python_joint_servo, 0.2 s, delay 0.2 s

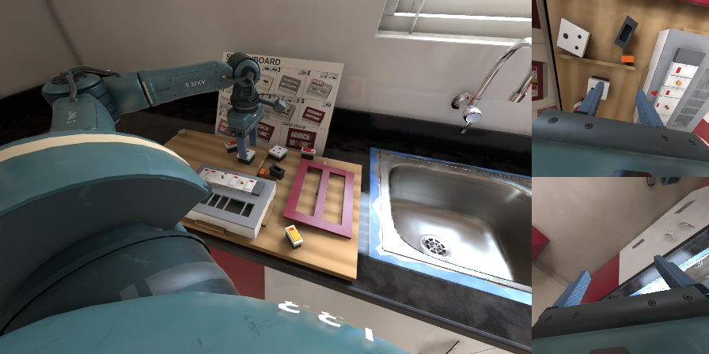R joints 116 2 84 76 66 100 99, 390 -546 301, 0 0 -100, 0 100 0, 110. L joints 76 85 -75 102 -90 92 -48, 389 465 106, 0 -1 -100, -91 -42 1, 55. Torso joints 386. Base. Head 47 43. Camera 85 61 469, 49 54 -69, 74 -68 0
right.servo_j([2.022, 0.029, 1.473, 1.330, 1.147, 1.749, 1.720])
right.gripper.move(0.110)
left.servo_j([1.335, 1.479, -1.309, 1.781, -1.578, 1.604, -0.842])
left.gripper.move(0.055)
torso.move(0.386)
base.move(0.000, 0.000, 0.000)
head.move(0.828, 0.757)

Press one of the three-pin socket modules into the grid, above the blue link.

left.servo_j([1.376, 1.423, -1.429, 1.554, -1.598, 1.519, -1.037])
head.move(0.825, 0.756)
